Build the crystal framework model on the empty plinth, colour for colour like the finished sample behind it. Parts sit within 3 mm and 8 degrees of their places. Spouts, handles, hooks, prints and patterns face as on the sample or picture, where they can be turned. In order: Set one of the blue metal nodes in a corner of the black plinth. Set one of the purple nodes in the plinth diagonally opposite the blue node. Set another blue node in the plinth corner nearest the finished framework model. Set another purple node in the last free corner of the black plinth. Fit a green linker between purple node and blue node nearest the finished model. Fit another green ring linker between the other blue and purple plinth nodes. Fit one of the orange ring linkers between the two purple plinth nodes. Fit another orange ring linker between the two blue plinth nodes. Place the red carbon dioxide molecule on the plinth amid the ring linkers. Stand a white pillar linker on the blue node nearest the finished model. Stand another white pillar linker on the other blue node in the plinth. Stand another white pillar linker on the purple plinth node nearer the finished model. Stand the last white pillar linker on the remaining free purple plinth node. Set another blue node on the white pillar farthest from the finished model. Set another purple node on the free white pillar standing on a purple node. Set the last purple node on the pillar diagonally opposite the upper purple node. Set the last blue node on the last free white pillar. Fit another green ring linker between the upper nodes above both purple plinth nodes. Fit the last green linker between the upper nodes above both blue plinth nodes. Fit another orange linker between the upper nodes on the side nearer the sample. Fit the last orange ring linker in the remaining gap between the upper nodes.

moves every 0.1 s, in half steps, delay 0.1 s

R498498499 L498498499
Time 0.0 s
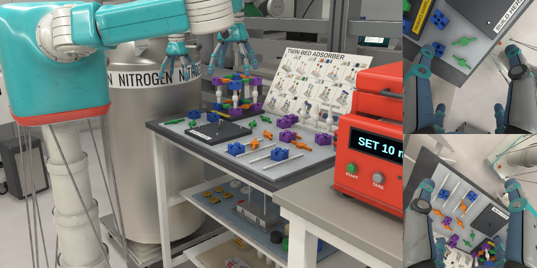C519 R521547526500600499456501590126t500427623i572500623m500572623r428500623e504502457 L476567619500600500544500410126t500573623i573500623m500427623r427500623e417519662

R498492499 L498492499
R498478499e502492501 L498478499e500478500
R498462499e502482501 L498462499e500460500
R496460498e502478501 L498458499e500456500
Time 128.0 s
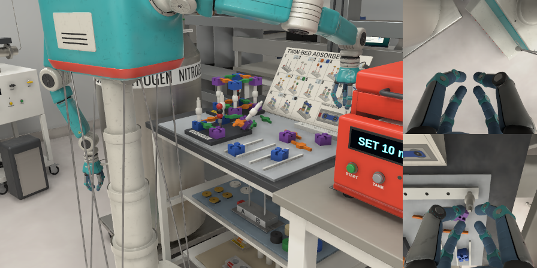C519 R617587564501600499483500401025t500481623i519500623m500519623r481500623e566511518 L378689629500600500577500436020t500517623i517500623m500483623r483500623e355567628

R485442505508490507500
R469436507511486511500
R450446513513482511500i502500500
R435464520514478514500
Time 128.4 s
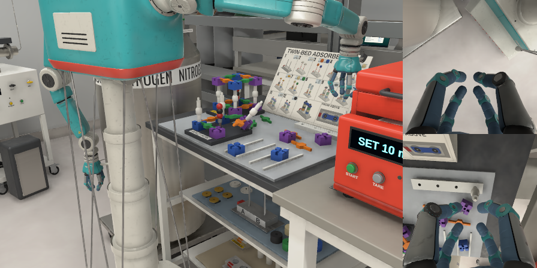C519 R614577565496600504490504401037t500474623i525500623m500525623r475500623e567505512 L378689629500600500577500436020t500517623i517500623m500483623r483500623e355567628

R427486523515478517500m500501500
R425500522517476517500
R427508521517476517500
R427510521517476517500
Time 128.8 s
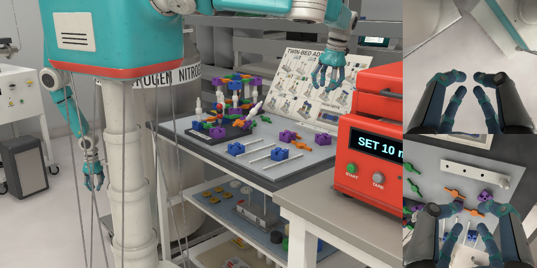C519 R598573570483598514506515401038t500474623i526500623m500526623r474500623e566504505 L378689629500600500577500436020t500517623i517500623m500483623r483500623e355567628

R427512523517476517500e495512490
R427512523517476517500e498510495
R427512521515476517500e497514497
R425512522515476517500e494524498
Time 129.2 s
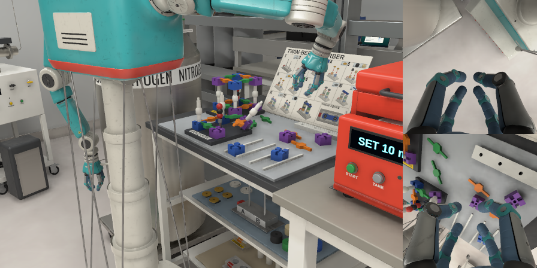C519 R582576575468592521521529407038t500474623i526500623m500526623r474500623e565506503 L378689629500600500577500436020t500517623i517500623m500483623r483500623e355567628

R420512525517476517500
R415514525517478517500
R420512525514480514500 L500498500
R431512523511484511500
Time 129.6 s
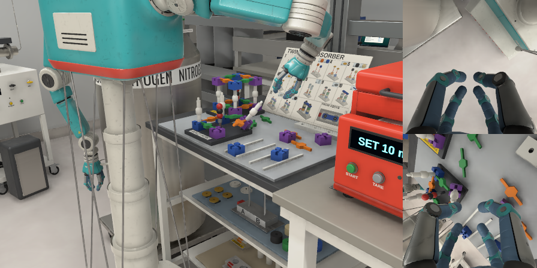C519 R564579580453584525532543416038t500474623i526500623m500526623r474500623e564512503 L378689629500600500577500436020t500517623i517500623m500483623r483500623e355567628

R453518516506490507500
R476522508503496503500
R490514503502498501500
R498504499
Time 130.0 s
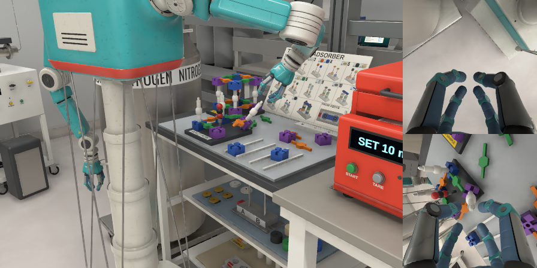C519 R553583584446580525537549421038t500474623i526500623m500526623r474500623e563517505 L378689629500600500577500436020t500517623i517500623m500483623r483500623e355567628

hold
hold
R489514502
R477532508
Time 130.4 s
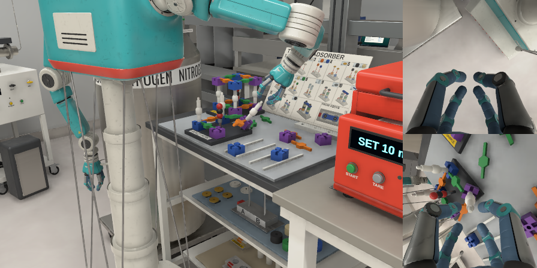C519 R553584584446580525537549421038t500474623i526500623m500526623r474500623e563517505 L378689629500600500577500436020t500517623i517500623m500483623r483500623e355567628

R469544514
R469546514500502500500
R474536511
R482524508
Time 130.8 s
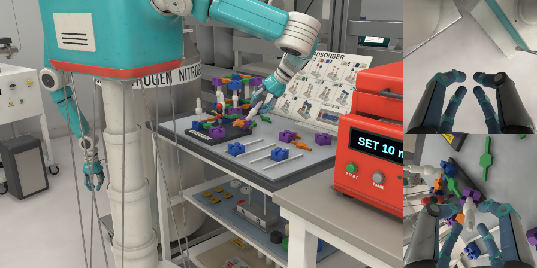C519 R546593587446580525536550421038t500474623i526500623m500526623r474500623e561523507 L378689629500600500577500436020t500517623i517500623m500483623r483500623e355567628

R485518505
R488514504
R495506502
hold
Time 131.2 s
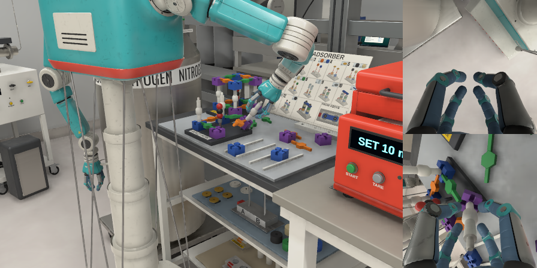C519 R544598588446580525536550421038t500474623i526500623m500526623r474500623e560526509 L378689629500600500577500436020t500517623i517500623m500483623r483500623e355567628

hold
Rt500504500i496500500m500496500r504500500
Rt500510500i495500500m500490500r510500500
R498498499t500505500m500496500r505500500
Rt500505500i495500500m500495500r505500500
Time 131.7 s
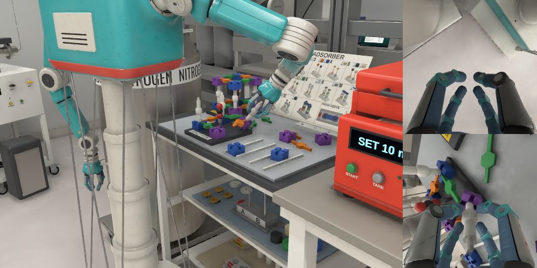C519 R544597588446580525536550421027t500480623i522500623m500521623r479500623e560526509 L378689629500600500577500436020t500517623i517500623m500483623r483500623e355567628

Rt500503500i495500500m500496500r504500500
Rt500501500i497500500m500498500r502500500
Rt500508497i489500495m500489495r511500495
Rt500515492i480500488m500479488r521500488
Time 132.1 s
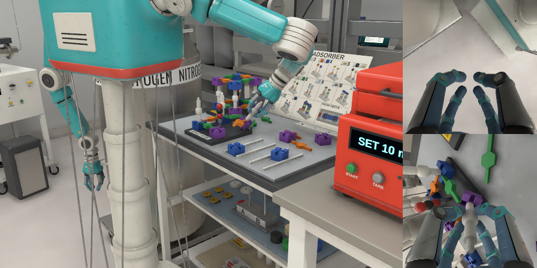C519 R544598588446580525536550421022t500482623i518500623m500518623r482500623e560526509 L378689629500600500577500436020t500517623i517500623m500483623r483500623e355567628

Rt500518489i476500485m500476485r524500484
Rt500516490i479500487m500478486r522500486
Rt500516490i478500486m500477485r523500485
Rt500519488i474500483m500474482r526500482
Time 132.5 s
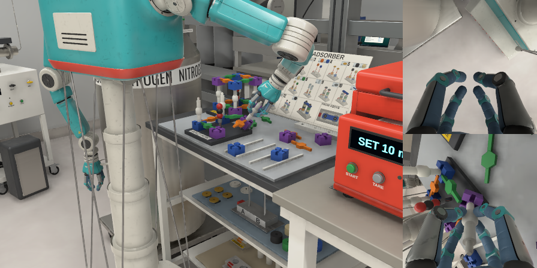C519 R543598588446580525536550421018t500484622i516500622m500516622r485500622e560526509 L378689629500600500577500436020t500517623i517500623m500483623r483500623e355567628

Rt500521486i472500480m500471479r529500478
Rt500522485i470500479m500470478r531500477
R501496498t500523485i470500478m500469477r531500476
Rt500523484i469500477m500468476r532500475
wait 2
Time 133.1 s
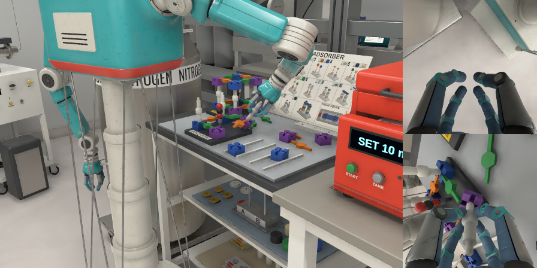C519 R544598588446580525536550421017t500485622i516500621m500515622r485500622e560526509 L378689629500600500577500436020t500517623i517500623m500483623r483500623e355567628

R496494499497502497500
R493490497494506493500
R490488498493508491500
R490490498492508488500
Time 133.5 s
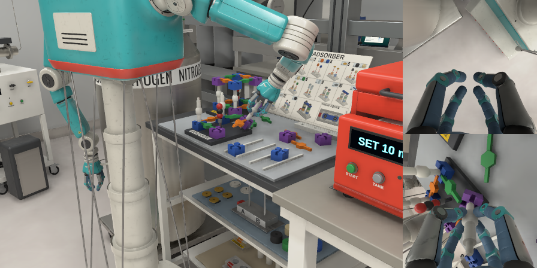C519 R543597588448582525536547419017t500485622i516500621m500515622r485500622e560525509 L378689629500600500577500436020t500517623i517500623m500483623r483500623e355567628

R489490500492508488500m500468475
R489490500492510488500
R487490499491510490500
R487490501491510490500
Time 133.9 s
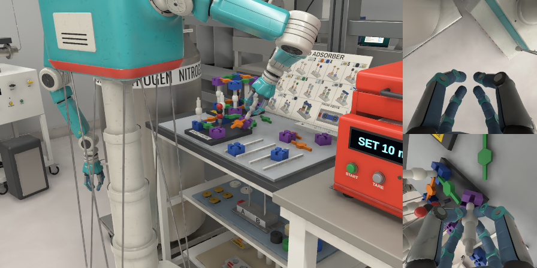C519 R541596588458588523534539414017t500485622i516500621m500515621r485500622e562522509 L378689629500600500577500436020t500517623i517500623m500483623r483500623e355567628

R487492501492510488500
R487492501492508488500
R489494500493508491500t500524483i468500476r533500474
R493496502
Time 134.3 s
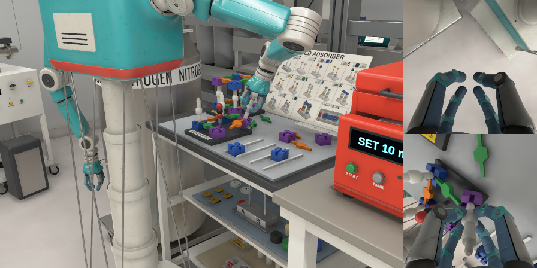C519 R539594588467592519531530410017t500485622i516500621m500515621r485500622e562520510 L378689629500600500577500436020t500517623i517500623m500483623r483500623e355567628

hold
hold
hold
R496496499497506497500
